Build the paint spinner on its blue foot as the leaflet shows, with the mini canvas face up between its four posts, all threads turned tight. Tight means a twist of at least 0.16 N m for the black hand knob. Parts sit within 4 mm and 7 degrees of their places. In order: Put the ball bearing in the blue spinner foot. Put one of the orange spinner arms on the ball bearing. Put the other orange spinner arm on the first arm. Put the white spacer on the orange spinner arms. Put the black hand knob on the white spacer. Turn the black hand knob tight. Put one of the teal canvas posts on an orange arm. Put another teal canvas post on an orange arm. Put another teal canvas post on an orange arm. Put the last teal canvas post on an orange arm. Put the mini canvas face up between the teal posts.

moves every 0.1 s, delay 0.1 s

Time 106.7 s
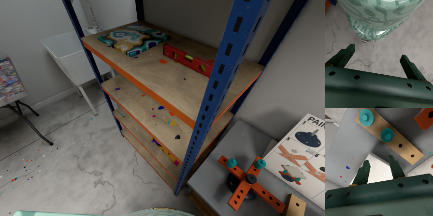C548 R624645240500600500488500599045e578597184 L437736236525596490464500407110e420611245

B493530501
B491536501
B491537500
B492534500
B493527500
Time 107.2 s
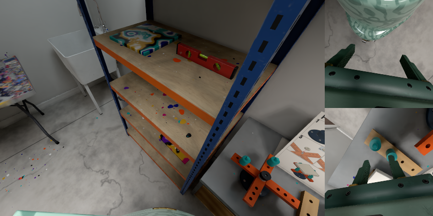C548 R624645240500600500488500599045e580597185 L438736237525596490464500407110e423611246

B495517500
hold
hold
hold
hold
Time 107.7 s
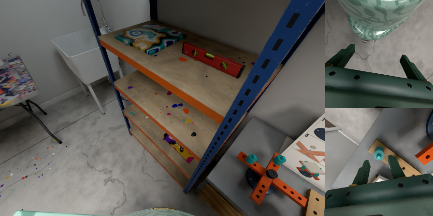C548 R624645240500600500488500599045e577597184 L437736236525596490464500407110e420611245

hold
R500510500
R501522500
R500529499
R500529499
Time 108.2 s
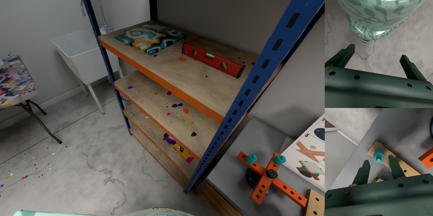C548 R624651240500600500488500599045e576598185 L438736236525596490464500407110e421611245

R500526499
R500521500
R500512500
hold
hold
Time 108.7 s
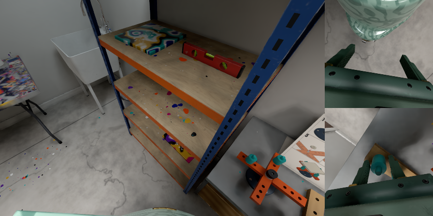C548 R624662240500600500488500599045e574600188 L438736236525596490464500407110e421611245

hold
R500500500500500500460
R500500500500500500460
R500500500500500500466
hold
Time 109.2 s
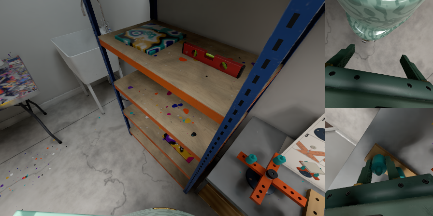C548 R624662240500600500488500599031e573600188 L438736236525596490464500407110e421611245

R500497500
R498486502e500500500
R495474506
R485471518
R475474530
R468478539
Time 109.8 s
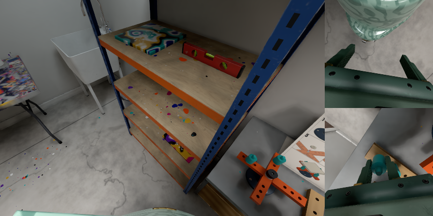C548 R622653243501600500488500599031e574600188 L438736236525596490464500407110e421611245

R465482542
R465484542
R465484542
R465485543e521504524
R467489540501500500500e535497522
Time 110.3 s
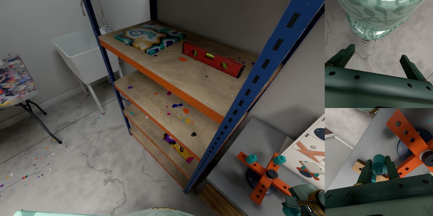C548 R604643264501600500488500599031e576605198 L438736236525596490464500407110e421611245

R474498530e526498518
R482506520e506503515
R491506510
R496502503
hold
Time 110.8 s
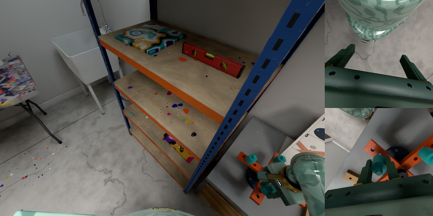C548 R592643277500600500488500599031e584606207 L438736236525596490464500407110e421611245

hold
R500502501
R500505501
R500508501
R500510500
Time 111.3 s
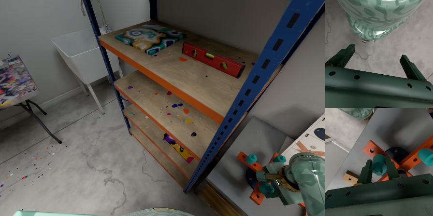C548 R592644277500600500488500599031e584606207 L438736236525596490464500407110e421611245

R500512499
R500511499
R500507500
hold
hold
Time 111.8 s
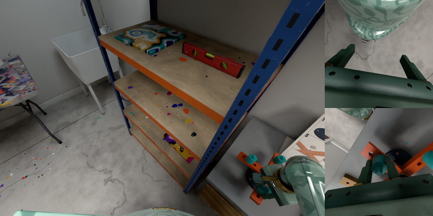C548 R592649278500600500488500599031e582606206 L438736236525596490464500407110e421611245

hold
hold
R500500500500500500517
hold
hold
hold
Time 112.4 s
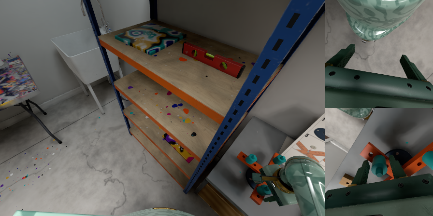C548 R592649278501600501488500599048e582606206 L438736236525596490464500407110e421611245

R500492500
R500480500
R503467499e532487501
R509458496e563468497
R520460488e571454489
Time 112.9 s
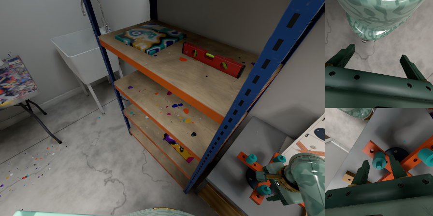C548 R593641277501600501488499599048e587604206 L438736236525596490464500407110e421611245

R531470480499497501500e548457479
R539482475499496501500e517473473
R544491472500496501500e495489472
R546498471500496500500e487498476
R546501470499496500500e486500481
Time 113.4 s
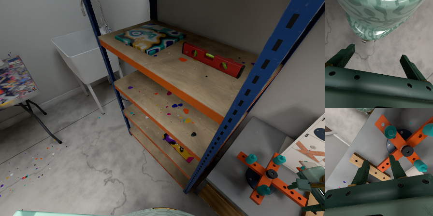C548 R609628267500600501484499599048e605589196 L438736236525596490464500407110e421611245

R545506471499496500497e484505489
R543514472499495500497e480512496
R535526476499496499500
R525538483
R514540490
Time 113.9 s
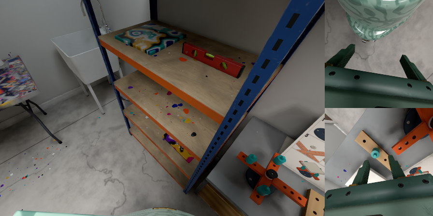C548 R631634254499600500476499597045e596593191 L438736236525596490464500407110e421611245

R506534495e481516511
R501523498e487511508
hold
hold
R500500500
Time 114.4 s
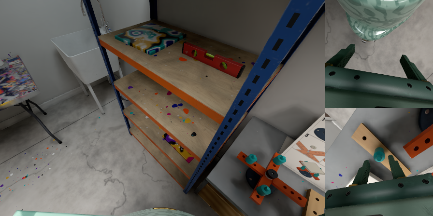C548 R634648251500600500476500597045e588600195 L438736236525596490464500407110e420611245

hold
R500508500
R500521500
R500530500
R501530500
